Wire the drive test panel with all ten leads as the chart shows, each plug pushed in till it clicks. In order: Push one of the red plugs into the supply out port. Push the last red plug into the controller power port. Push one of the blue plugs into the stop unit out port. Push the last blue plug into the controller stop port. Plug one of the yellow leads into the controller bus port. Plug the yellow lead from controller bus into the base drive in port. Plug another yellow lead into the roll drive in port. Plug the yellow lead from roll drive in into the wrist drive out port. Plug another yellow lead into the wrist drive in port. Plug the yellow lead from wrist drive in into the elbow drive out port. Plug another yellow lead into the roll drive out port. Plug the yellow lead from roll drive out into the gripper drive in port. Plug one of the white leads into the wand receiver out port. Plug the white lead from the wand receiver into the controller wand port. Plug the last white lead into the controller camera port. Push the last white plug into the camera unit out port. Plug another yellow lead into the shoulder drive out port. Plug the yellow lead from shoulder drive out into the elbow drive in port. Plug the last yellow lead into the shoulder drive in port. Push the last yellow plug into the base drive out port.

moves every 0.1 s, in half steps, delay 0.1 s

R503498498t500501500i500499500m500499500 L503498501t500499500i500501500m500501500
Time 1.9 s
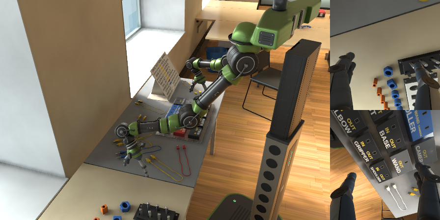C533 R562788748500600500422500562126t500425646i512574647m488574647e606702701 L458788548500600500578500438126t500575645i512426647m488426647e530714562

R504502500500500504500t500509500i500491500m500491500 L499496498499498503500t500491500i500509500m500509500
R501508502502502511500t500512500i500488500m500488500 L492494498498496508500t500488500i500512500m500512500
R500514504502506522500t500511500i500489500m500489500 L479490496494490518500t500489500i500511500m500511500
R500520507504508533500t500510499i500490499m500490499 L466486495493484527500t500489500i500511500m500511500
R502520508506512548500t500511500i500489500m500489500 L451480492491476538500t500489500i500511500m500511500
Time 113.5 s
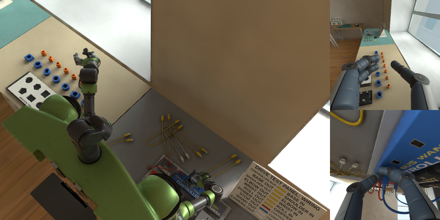C559 R554925389440575529475518405000t500491643i512494641m488511645e521842316 L400810517438535570576508564024t500521645i512481646m488480647e420841398

R502516494507500511500
R501516493511500509500
R499516492513500503500
R496514495506500492500
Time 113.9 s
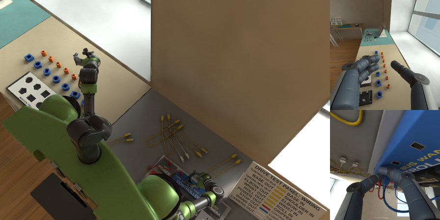C559 R554926389438571532475520405000t500491643i512494640m488512646e524841317 L399810517438535570576507564024t500521645i512481646m488480647e420841398

R492512497499502484500
R490512500489502481500
R490514503482502484500
R494514505479500491500
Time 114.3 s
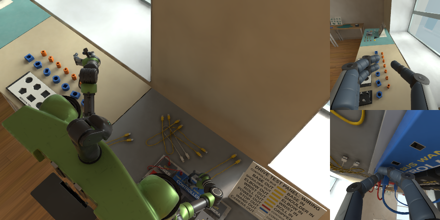C559 R554926388442574533475523406000t500491643i512494641m488512646e520842315 L400810517438535570576508564024t500521645i512481646m488480647e420841398

R495516506479500501500
R499518504484500511500
R503520502494502518500
R504520498504502518500
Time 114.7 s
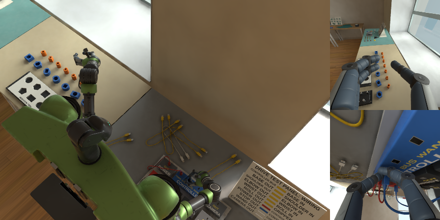C559 R554926389444578526475514404000t500492643i512494640m488512646e519842316 L400810517438535570576507564024t500521645i512481646m488480647e421841398

R504520495510502513500
R501518496509502505500
R500514497504500495500
R497514498499500492500
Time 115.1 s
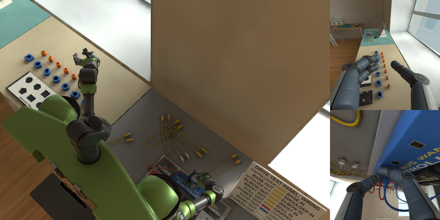C559 R554926389438573530474516405000t500492643i512493639m488513646e523841318 L399810517438535570576507564024t500521645i512481646m488480647e420841398

hold
R498514499498500496500
R498514499
hold
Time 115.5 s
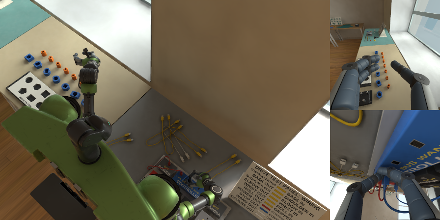C559 R554926389441575530474518405000t500492643i512493640m488513646e521842316 L399810517438535570576507564024t500521645i512481646m488480647e420841398

hold
R497514500497500498500
R493514502490500490500
R490514503486500482500
R487514500494500478500
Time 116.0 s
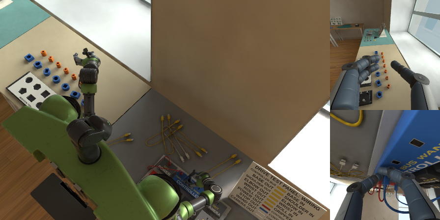C559 R554926389443577528475516405000t500492643i512493640m488513646e520842316 L400810517438535570576507564024t500521645i512481646m488480647e421841398

R490516497505498484500
R493518492517498498500
R499520489521498512500
R503522490519498525500
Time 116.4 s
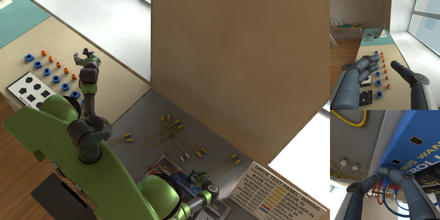C559 R554926389448580531477521405000t500492643i512493640m488512646e516843314 L400810517438535570576508564024t500521645i512481646m488480647e421841398

R507522491512498530500
R509520495499496530500
R507518501486496522500
R505516506473496509500
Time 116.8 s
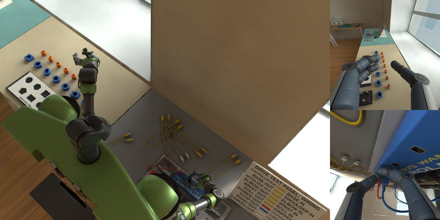C559 R555926388436569535474523406000t500491643i512492639m488512647e525841318 L399810517438535570576507564024t500521645i512481646m488480647e420841398

R500514510469496494500
R495514509476498482500
R494514505489498479500
R496514499503500487500
